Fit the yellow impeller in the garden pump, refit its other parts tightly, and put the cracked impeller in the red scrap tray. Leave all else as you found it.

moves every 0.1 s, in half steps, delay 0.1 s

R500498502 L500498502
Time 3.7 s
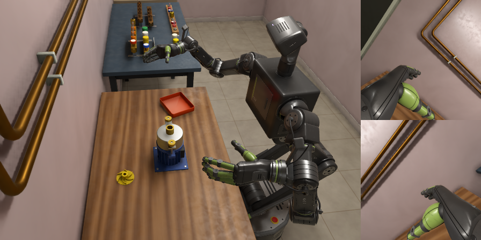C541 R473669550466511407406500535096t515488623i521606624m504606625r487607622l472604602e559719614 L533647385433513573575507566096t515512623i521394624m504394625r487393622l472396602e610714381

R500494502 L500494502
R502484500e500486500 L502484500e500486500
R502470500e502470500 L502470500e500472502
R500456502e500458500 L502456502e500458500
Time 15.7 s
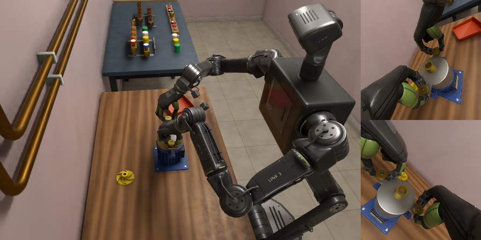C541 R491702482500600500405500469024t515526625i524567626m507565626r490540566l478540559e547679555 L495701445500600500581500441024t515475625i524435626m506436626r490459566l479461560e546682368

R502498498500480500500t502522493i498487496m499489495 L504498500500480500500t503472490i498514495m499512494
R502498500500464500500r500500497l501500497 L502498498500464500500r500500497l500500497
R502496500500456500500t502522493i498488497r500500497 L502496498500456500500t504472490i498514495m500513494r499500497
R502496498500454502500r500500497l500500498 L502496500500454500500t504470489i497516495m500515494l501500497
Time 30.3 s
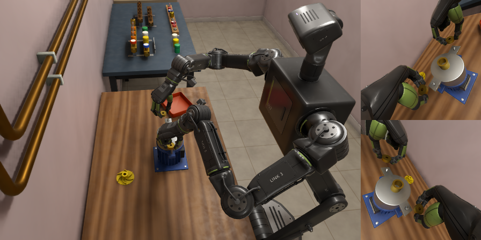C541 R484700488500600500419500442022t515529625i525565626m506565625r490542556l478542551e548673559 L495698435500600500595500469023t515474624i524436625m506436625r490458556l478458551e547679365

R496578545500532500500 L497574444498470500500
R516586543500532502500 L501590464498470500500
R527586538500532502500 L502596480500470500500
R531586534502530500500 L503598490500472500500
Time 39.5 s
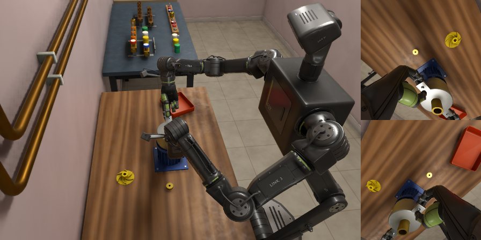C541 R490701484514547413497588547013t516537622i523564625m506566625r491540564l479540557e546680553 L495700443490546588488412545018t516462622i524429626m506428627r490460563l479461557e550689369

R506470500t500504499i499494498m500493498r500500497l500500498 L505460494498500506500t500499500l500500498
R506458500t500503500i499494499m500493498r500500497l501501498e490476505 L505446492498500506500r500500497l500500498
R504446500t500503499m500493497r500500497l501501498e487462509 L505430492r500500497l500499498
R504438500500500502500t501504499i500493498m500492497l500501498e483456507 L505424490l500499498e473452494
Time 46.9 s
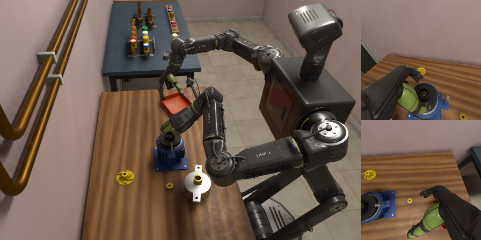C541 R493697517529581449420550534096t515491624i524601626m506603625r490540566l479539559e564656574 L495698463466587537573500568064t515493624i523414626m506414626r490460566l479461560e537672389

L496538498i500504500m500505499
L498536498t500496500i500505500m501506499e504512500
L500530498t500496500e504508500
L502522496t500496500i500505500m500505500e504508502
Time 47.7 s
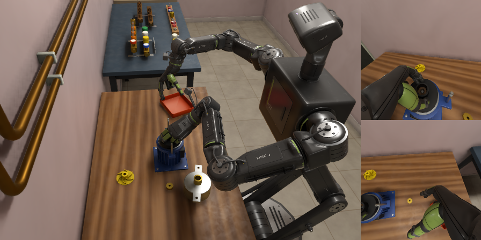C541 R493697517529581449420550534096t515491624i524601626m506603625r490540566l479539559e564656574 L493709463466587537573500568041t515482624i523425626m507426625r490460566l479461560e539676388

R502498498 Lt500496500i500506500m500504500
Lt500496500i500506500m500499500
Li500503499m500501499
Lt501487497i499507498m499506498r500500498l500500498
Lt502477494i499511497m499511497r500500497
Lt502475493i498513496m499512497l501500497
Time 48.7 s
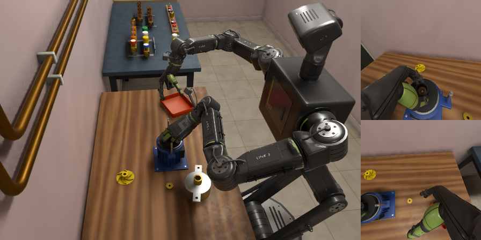C541 R493697517529581449420550534096t515491624i524601626m506603625r490540566l479539559e564656574 L493708463466587536573500568031t515477624i523432625m506430625r490460562l479461556e539676388

R503498462505484510500 L502456498t504474492i499513496r500500497l500500498
R502500450507478511500 L502448496t503482495i499510497m499509497l500500498
R501500444509474515500 L501432490t503481495r500499498l500499498e486462501
R501500440512470519500 L506422473t502478494i498511497m500510496e484446481
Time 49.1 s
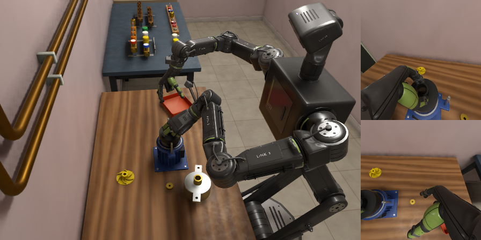C541 R493697510529585455414543526096t515491624i524601626m506603625r490540566l479539559e561658573 L493699463466587537573500568031t515477624i524432625m506430625r491460558l479461553e537673389

R503500440512468519500 L508422453t503475493i498512497m500511496l500499499e484424457
R505502437512468519500 L512446427t503474492i499513496m500512496r499499499l500499499e494416426
R505504435512468519500 L514476407e511440407
R503502434512468519500 L516496398r499499499l500499499e526476400
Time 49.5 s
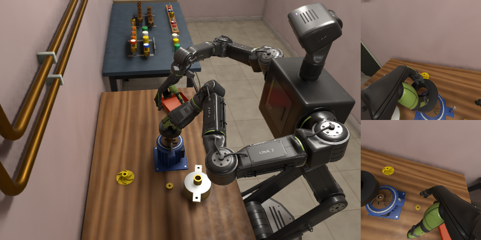C541 R493699498526592470405529508096t515491624i524601626m506603625r490540566l479539559e554661568 L495685454466586537573500568031t515477624i523432625m506430625r490459557l479459552e535658379

R503502434512468519500 L516510398e536498403
R505504435511470517500 L516512398
R505504437511470517500 L516512400r500498500
R505504437512468519500 L516512400
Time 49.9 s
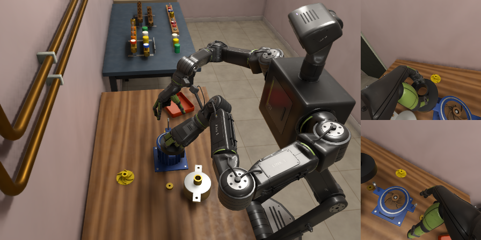C541 R493700484518597484402516487096t515491624i524601626m506603625r490540566l479539559e546665561 L498686431466586537573500568031t515477624i524433625m506430625r490458556l478458551e543655357

R505504435510468519500 L516512400e569502414
R505502439509470517500 L517512408e572502422
R506504445509472517500 L515512416e571508436
R504502455507478513500 L511508433
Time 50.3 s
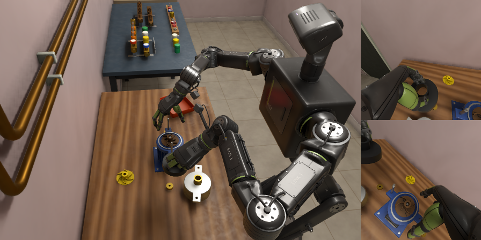C541 R493701471507600495407505464096t515491624i524601626m506603625r490540566l479539559e539668553 L501689410466586537573500568031t515477624i524433625m506430625r490457556l478458551e558657338

R503502468505484510500 L508504451
R503500484502492506500 L504500476
hold
R502498502500500500500 L502498502
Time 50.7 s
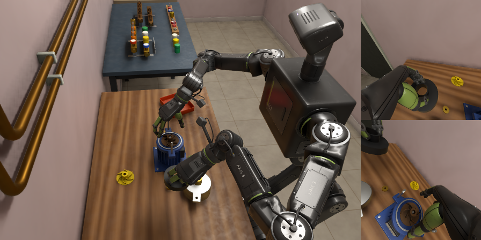C541 R493702464500600500412500453096t515491624i524601626m506603625r490540566l479539559e536669548 L502691399466586537573500568031t515477624i524433625m506430625r490457556l478458551e568658329

hold
hold
hold
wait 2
R500498504 L500496504
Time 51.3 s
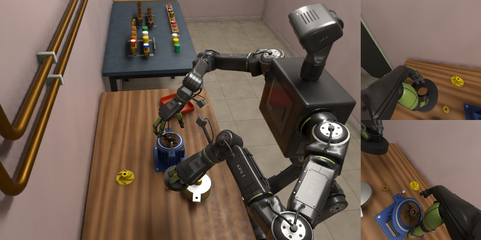C541 R493702464500600500412500453096t515491624i524601626m506603625r490540566l479539559e536669548 L502691399466587537573500568031t515477624i524433625m506430625r490457556l478458551e568658329

hold
hold
hold
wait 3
R504514502t500507501i500498500m500495500
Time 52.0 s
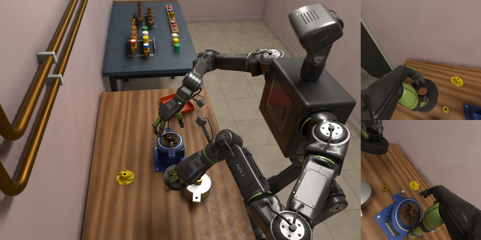C541 R493702464500600500412500453096t515491624i524601626m506603625r490540566l479539559e536669548 L502691400466587537573500568031t515477624i524433625m506430625r490457556l478458551e567658330

R504534500i500498500
R502544500i500499499m500495500
R502544500t500503500m500495500
R502536500t500503500i500504498m500495500
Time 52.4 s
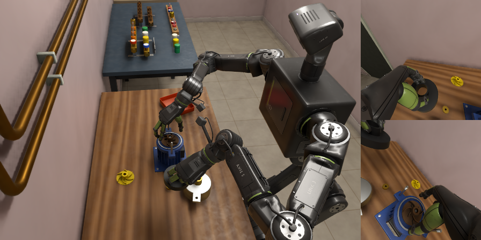C541 R493708464500600500412500453084t515497625i524595627m506598625r490540566l479539559e537671548 L502691400466587537573500568031t515477624i524433625m506430625r490457556l478458551e567658330

R504526502i500507498m500495500
R504512502t500503500i500509498m500495500
Rm500495500
R500498500t500502500m500495500
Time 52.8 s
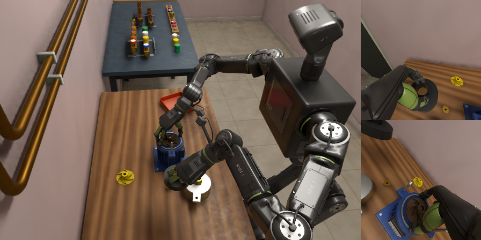C541 R494715464500600500412500453080t515501625i523599626m506592625r490540566l479539559e539674549 L502691400466587537573500568031t515477624i524433625m506430625r490457556l478458551e567658330

Rt500502500m501500500
Rt499502500m500501500
Rt499502499
Rt500502499
Rt500503500
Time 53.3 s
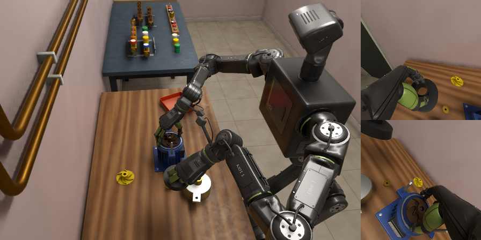C541 R493715464500600500412500453078t515504624i524604625m506591625r490540566l479539559e539674549 L502691400466587537573500568031t515477624i524433625m506430625r490457556l478458551e567658330

Rt500505500
Rt500502500i500498501m500499500
Rt501519499i500489503m500491499r500500499l500500499
R502498500t502537494i499479504m500482497r500500497l501500497
Rt504550487i499474503m500476495
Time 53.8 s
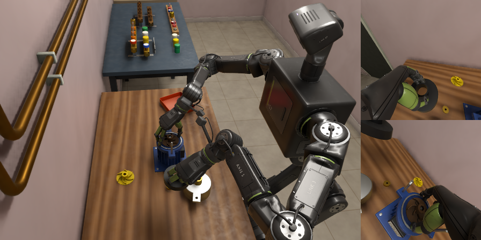C541 R494715464500600500412500453071t515507624i524598627m506590625r490540565l478539559e539674549 L502691400466587537573500568031t515477624i524433625m506430625r490457556l478458551e567658330

Ri499482501m500475495r500500497l501501497 L502498500
Rt503549485i499483499m500471493r500500497l501500498
Rl500500498e505520494
R500498498r500500497l500500498e513544485
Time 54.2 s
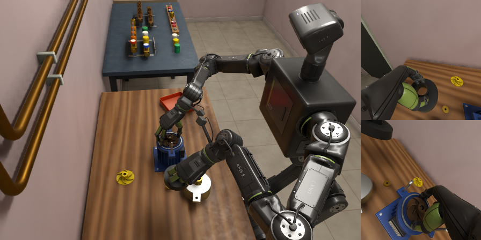C541 R494715464500600500412500453066t516510625i523591627m506590625r491540561l479540555e539674549 L502691400466587537573500568031t515477624i524433625m506430625r490457556l478458551e567658330

Re516556479
Rr499501497l500501498e520558476
Re522560472
R498496498e523560466 Lt504474492i497513496m500513495
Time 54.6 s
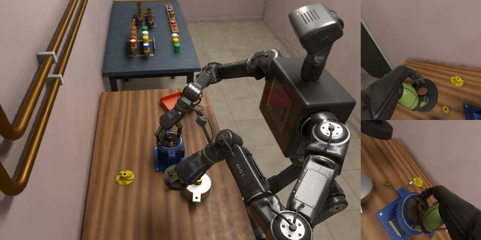C541 R494715464500600500412500453065t516510625i524591627m506590625r490540558l479540553e542685545 L502691400466587537573500568031t515477624i524433625m506430625r490457556l478458551e568658330

Rm499472494r500501499l500501499e523558462
Re525556458
Re521544464
Ri499485501r500501499l500501499
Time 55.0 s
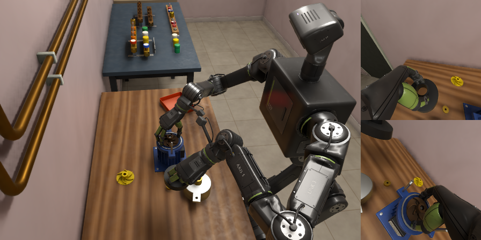C541 R494715464501600500412501453065t515510625i524591627m505590625r490541557l478541552e548697538 L502691400466587537573500568031t516477624i523432625m507431625r490457556l478458551e568658330

hold
R498496500
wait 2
R496490498
R494482498498502502500 Lt501474492m499512495
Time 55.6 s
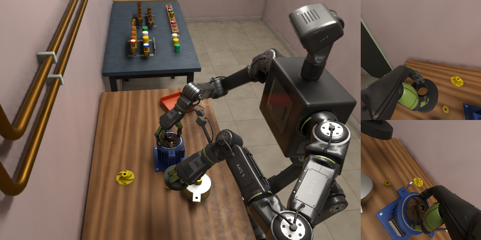C541 R494715464501600501412501453065t516510625i524591627m505590625r490542556l478542551e549699535 L502691400466587537573500568031t516477624i523432625m507431625r490457556l478458551e568658330

R494472498e482482505
R494464498e477474510
R494462498e479474508
R496462498e480474506
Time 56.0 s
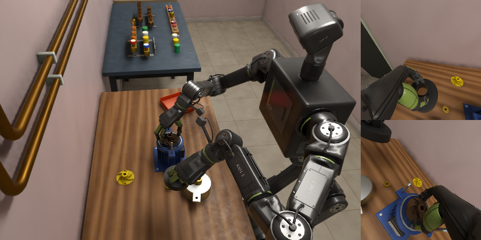C541 R494712464501600500412501453065t516509625i524590627m505589625r490542556l478542551e547697537 L502691400466587537573500568031t515477624i523432625m506430625r490457556l478458551e567658330

R496462498e480474506
R498470498e482476505
R502470502t501548485i498485500m501471494r500501500e484480503
R506458504
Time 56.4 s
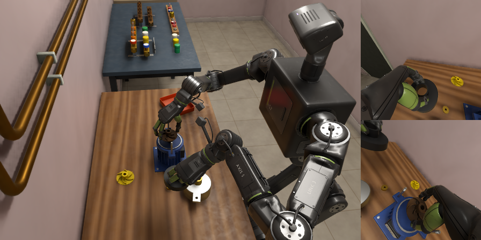C541 R493705464500600500411500454065t516511625i524591627m505590625r490542556l478542551e543692538 L502691399466587537573500568031t515477624i523432625m506430625r490457556l478458551e568658330

R523450514500504500500
R545448533500510500500e501494512
R553462558500516500500e521502530
R547482581500522500500e541498555
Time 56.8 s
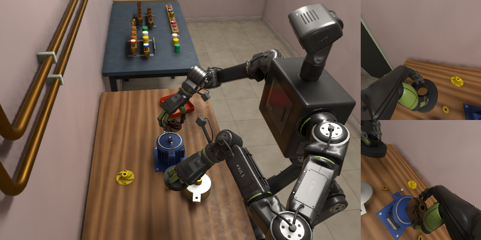C541 R499695469499600499409499458065t514511625i524591627m506591626r490543556l478542551e541689540 L502691399466586537573500568031t515477624i523432625m506430625r490457556l478458551e568658330

R532506594500524500500e560494575
R512530599500522498500e577492582
R500542600500520498500e585488579
R496544599502518500500e586478575
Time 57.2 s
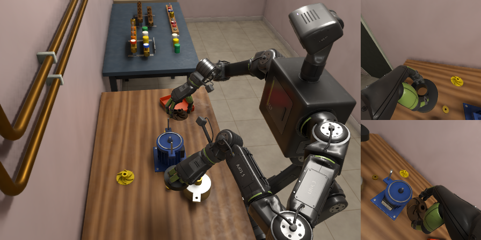C541 R504699489500600499403499474065t514511625i524591627m506591626r490543556l478542551e554688554 L502691400466586537573500568031t515477624i523432625m506430625r490457556l478458551e568658330

R496544597502518500500e584468569
R496542597500520500500e581458562
R496544597500520500500e577450554
R496544597500520500500e568446545
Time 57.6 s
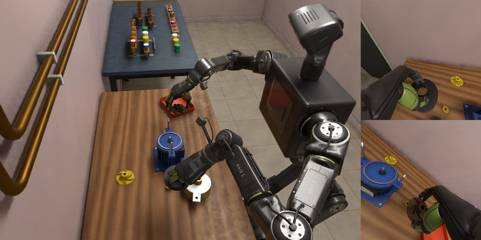C541 R502709511500600499401500488065t514511625i524591627m506591626r490543556l478542551e573681570 L502691400466587537573500568031t515477624i523432625m506430625r490457556l478458551e568658330

R496544597500520500500e559446535
R496544597502520500500e550454526
R496544595502518500500e545474516
R496544595500518500500e545500506
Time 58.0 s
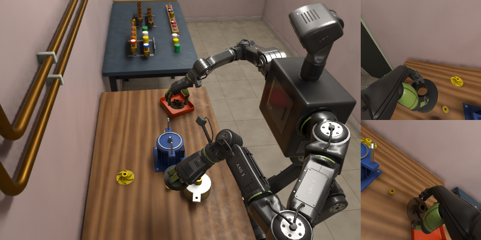C541 R501719532500600500400500503065t514511625i524591627m506591626r490543556l478542551e586669578 L502691400466587537573500568031t515477624i523432625m506430625r490457556l478458551e568658330

R498544596500520500500
R498544596502520500500t504547485m500470493
R498548580502516500500
R499552556500512500500
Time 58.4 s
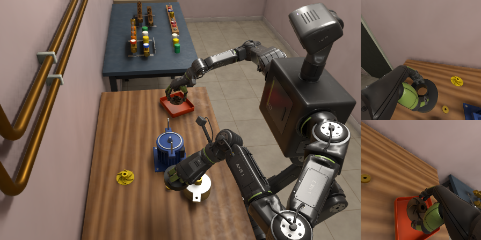C541 R500729553500600499401500517065t514511625i524591627m506591625r490543556l478542551e594671578 L502691400466587537573500568031t515477624i523432625m506430625r490457556l478458551e568658330

R500550530 Lt501474492i499512497
R501540510502502502500
R502532500502502502500
R502524496
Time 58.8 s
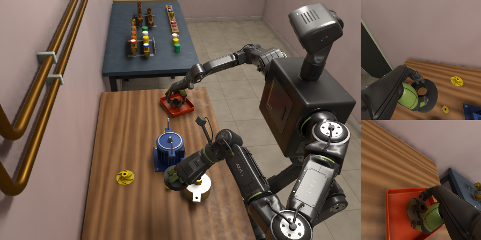C541 R499740559500600500402500521065t515511625i524591627m505591625r490543556l478542551e595675577 L502691400466587537573500568031t514477624i523432625m506430625r490457556l478458551e567658330

R502516496
hold
hold
hold
Rt502534493i498489501m501478497
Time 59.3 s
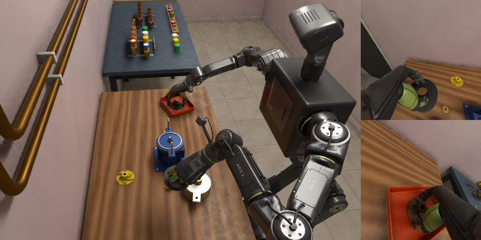C541 R499743559500600500402500521065t515511625i524591627m505591625r490543556l478542551e595677576 L502691400466587537573500568031t514477624i523432625m506430625r490457556l478458551e567658330

Rt500510499i499497500m500493500
Rt500499500i500501500m500501500
Rt500497500i500503500m500503500
Rt500495499i500503500m500505500
Rt500481498i500509498m500513500r500498504l500500503
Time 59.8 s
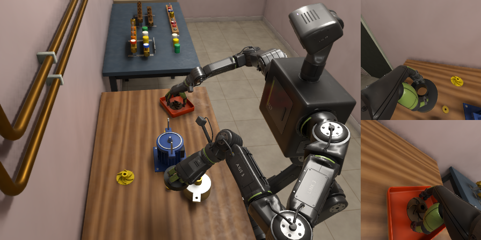C541 R499743559500600500402500521071t515508624i524595627m505594626r490543556l478542551e595677576 L502691400466587537573500568031t514477624i523432625m506430625r490457556l478458551e567658330

Rt500485499i500509498m501509500r500499504l500499504
Rt500492500i500508498r500500505l501497506
Rt500501501i500502500m501497500r500499505l500498503
Rt500503501i500496501m500494500r500499505
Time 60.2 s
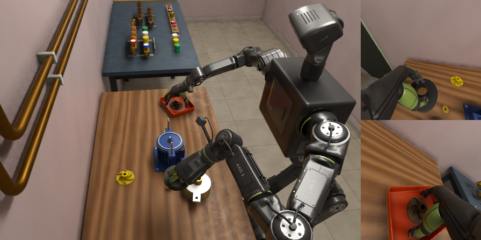C541 R499743559500600500402500521096t515493624i524604625m506604626r490542561l478540556e595677576 L502691400466587537573500568031t514477624i523432625m506430625r490457556l478458551e567658330

Ri500494501r500498503l500500502 Lt504474492
Ri500495500r500500502
hold
Rl501500501
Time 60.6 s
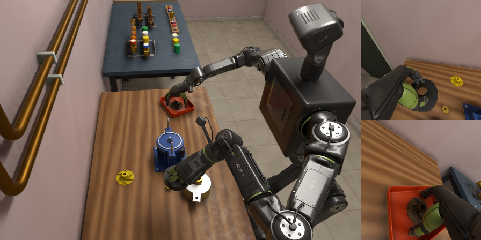C541 R499743559500600500402500521087t515496624i524597626m506598626r490540565l478540558e595677576 L502691400466587537573500568031t515477624i524432625m506430625r490457556l478458551e567658330

hold
hold
Rl500499501
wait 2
R502464498500496500500t500507500i500493500m500494500e501476510
R499434492500492500500t500512500i500488500m500489500e497460516
R487434463500490500500t500511500i500488500m500489500
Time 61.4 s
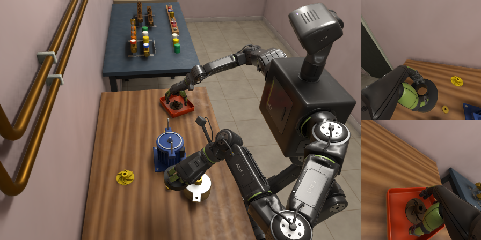C541 R499738559499600500402499520079t515500625i524593625m506595626r490540566l479539560e595675577 L502691400466587537573500568031t515477624i524432625m506430625r490457556l478458551e567658330

R474454430500488500500t500511500i500489500m500488500
R465474413500488500500t500504500i500498500m500498499e445522486
R463490409500490500500t500500499i500498500m500498500e445556468
R460496405500490500500t500503500i500497500m500496500e442572457
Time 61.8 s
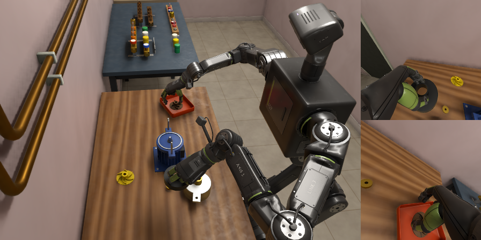C541 R493730544500600500401500511058t515511625i524583625m506584625r490540566l479539560e587673577 L502691400466587537573500568031t515477624i524432625m506430625r490457556l478458551e567658330

R458496399500488502500t500501500i500499500m500498500e438572447
R458496397500488502500t501521498i499490499m500491498r500500499l500501498e433566439
R458494397500488502500t500502500i500499500m500498500r499500500l501500500e433554435
R458494397498488500500t500499500e432546431
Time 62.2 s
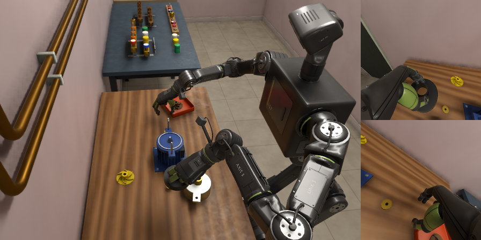C541 R484730522500600500400500503042t515521624i523577625m506578624r490540565l478539559e574688566 L502691400466587537573500568031t515477624i524432625m506430625r490457556l478458551e567658330

R458494399498488500500r500500501l500500501e434538429
R460496399500488502500
R460496397500490502500e433508437
R458496399500490502500e431496437
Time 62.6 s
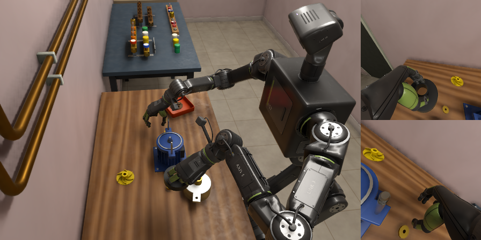C541 R474730500500600500400500494049t515515624i524579625m506579625r490540566l478539560e559697550 L502691400466587537573500568031t515477624i524432625m506430625r490457556l478458551e567658330

R458496399500488500500e433486439
R460498399500488500500e435480439
R460496401498490502500e437476437
R460498401498490502500e442474430
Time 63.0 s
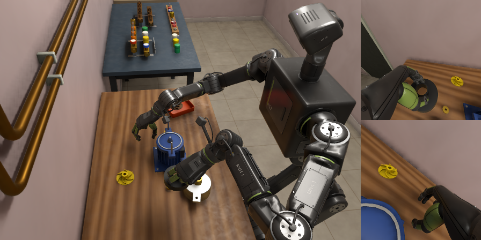C541 R464730478500600500401500485050t515515624i524579625m506579625r490540566l478539560e544694537 L502691400466587537573500568031t515477624i524432625m506430625r490457556l478458551e568658330

R460496399498488500500e444468424 Lt502475492i498513496
R460498399500488500500e445460420
R460498401500488502500e451458416
R462498405498490502500e457454413
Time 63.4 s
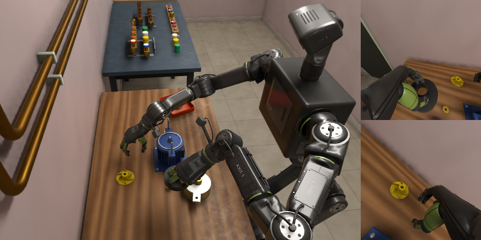C541 R455730455500600500403500477050t515515624i524579625m506579625r490540566l478539560e532687521 L502691399466587537573500568031t515477624i523432625m506430624r490457556l478458551e568658330

R465500413498490500500e467452412
R472500430498492500500e476456422
R480498447500494502500e485464435
R488498471e493478458
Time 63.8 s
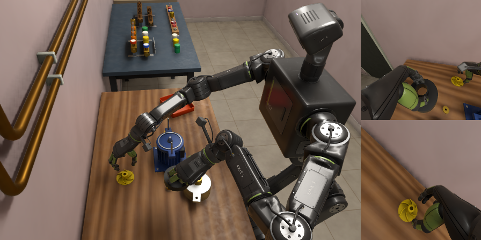C541 R447730438500600500405500470050t515515624i524579625m506579625r490540566l478539560e524677502 L502691399466587537573500568031t515477624i523432625m506430624r490457556l478458551e568658330

hold
R502498504498500500500
hold
hold
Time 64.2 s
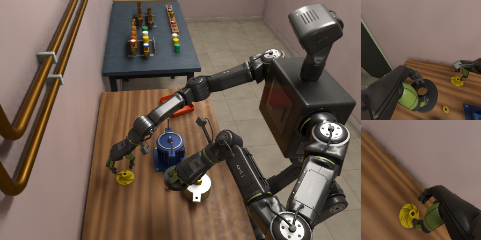C541 R446730435500600500405500469050t515515624i524579625m506579625r490540566l478539560e523674498 L502691399466586537573500568031t515477624i523432625m506430624r490457556l478458551e568658330

hold
hold
hold
hold
R502498504
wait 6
R502512504t500506500i500495500m500495500
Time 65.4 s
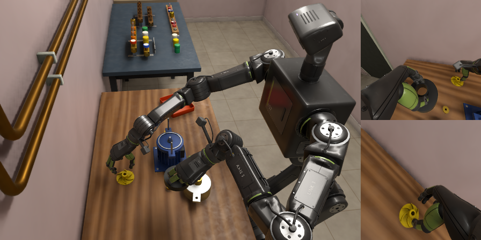C541 R446730435500600500405500469050t515515624i524579625m506579625r490540566l478539560e523674498 L502691399466586537573500568031t515477624i523432625m506430624r490457556l478458551e568658330

R502528506
R504538506i500495500m500495500
R502538506t500504500i500495500m500495500
R502532504t500504500i500495500m500495500
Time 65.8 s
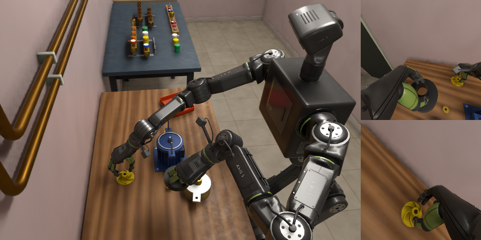C541 R446737436500600500405500469039t515520624i524574625m506574625r490540566l478539560e524676497 L502691399466586537573500568031t515477624i523432625m506430624r490457556l478458551e568658330

R502520504i500495500m500495500
R504510502t500504500i500495500m500495500
Rt500504500i500495500m500495500
Rt500504500i500494500m500495500
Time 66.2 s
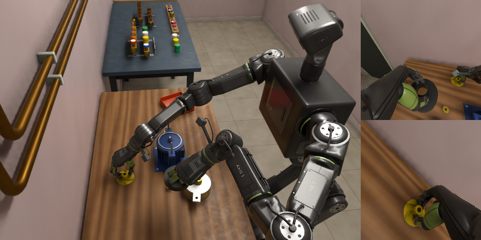C541 R446741436500600500405500469028t515524624i524568626m506567625r490540566l478539560e525678495 L502691399466586537573500568031t515477624i523432625m506430624r490457556l478458551e568658330

Rt500504500i500494500m500495500
Rt500505500i500494500m500495500
Rt500505500i500499500m500495500
Rt500501500m500497500
